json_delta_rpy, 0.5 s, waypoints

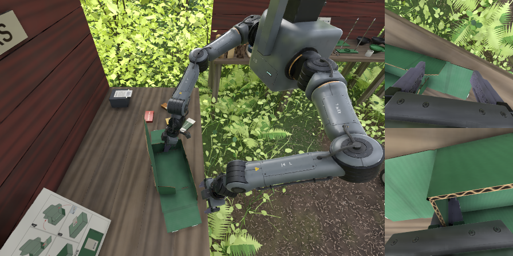R 592 58 19, 35 0 -94, -2 100 0, 7. L 472 406 82, 21 -27 -94, 4 96 -26, 94. Base. Camera 626 721 855, -19 -67 -72, -97 25 2

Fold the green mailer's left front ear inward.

{"right": {"position": {"x": -4.2, "y": -1.1, "z": -14.7}, "rotation": {"roll": 0.3, "pitch": -0.2, "yaw": 0.0}, "grip": 0.00}, "left": {"position": {"x": 51.2, "y": -12.3, "z": -36.8}, "rotation": {"roll": 1.3, "pitch": 0.2, "yaw": 0.2}}, "base": {"forward": 0.1, "left": 0.1, "turn_left": 0.0}}
